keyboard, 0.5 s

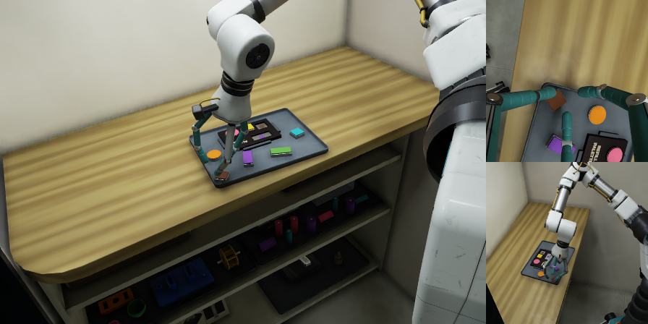R -104 531 691, -31 95 11, -16 -16 97, 36, tips 0 -24 199, 21 12 200, -21 12 200. Base. Camera 577, -5 61 79, 100 8 0

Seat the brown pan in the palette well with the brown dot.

> a1 f9 w1
